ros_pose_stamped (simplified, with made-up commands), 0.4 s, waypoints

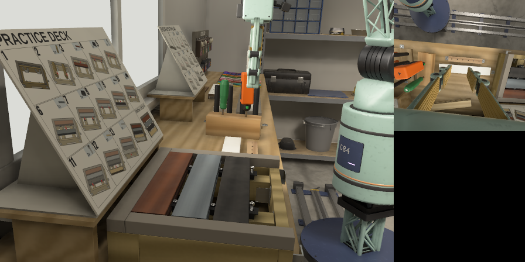R 630 92 233, 2 2 -100, 54 84 2, 54. Base. Camera 1185 1057 388, -35 -89 -28, -93 36 3
pose: {position: {x: 0.6296, y: 0.0921, z: 0.2334}, orientation: {x: 0.279, y: 0.960, z: 0.011, w: 0.005}}
gripper: {position: 0.0539}
base: {forward: 0.0000, left: 0.0000, turn_left: 0.000}

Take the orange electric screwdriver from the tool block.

pose: {position: {x: 0.5608, y: -0.0490, z: 0.2750}, orientation: {x: 0.290, y: 0.957, z: -0.002, w: 0.001}}
base: {forward: 0.0001, left: 0.0001, turn_left: 0.000}
